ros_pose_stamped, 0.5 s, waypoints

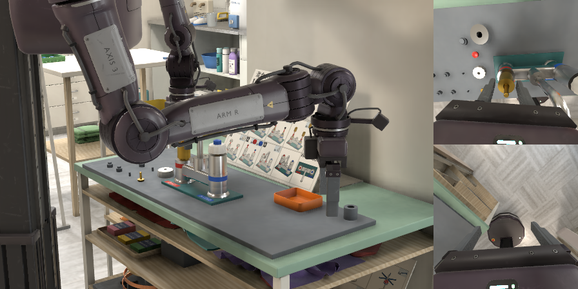R 477 -36 178, 0 0 -100, 0 -100 0, 110. L 160 565 126, 0 0 -100, 51 -86 0, 46. Base. Camera 335 -1282 608, -5 97 -25, 100 4 -2
right_pose: {position: {x: 0.4770, y: -0.0365, z: 0.1778}, orientation: {x: 1.000, y: 0.000, z: -0.001, w: 0.001}}
right_gripper: {position: 0.1100}
left_pose: {position: {x: 0.1598, y: 0.5651, z: 0.1262}, orientation: {x: -0.965, y: -0.264, z: 0.002, w: 0.001}}
left_gripper: {position: 0.0457}
base: {forward: 0.0000, left: 0.0000, turn_left: 0.000}

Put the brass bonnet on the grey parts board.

right_pose: {position: {x: 0.4770, y: -0.0366, z: 0.1778}, orientation: {x: 1.000, y: 0.000, z: 0.000, w: 0.001}}
left_pose: {position: {x: 0.1597, y: 0.5644, z: 0.1261}, orientation: {x: -0.976, y: -0.216, z: 0.000, w: 0.002}}
left_gripper: {position: 0.0237}
base: {forward: 0.0001, left: -0.0001, turn_left: 0.000}
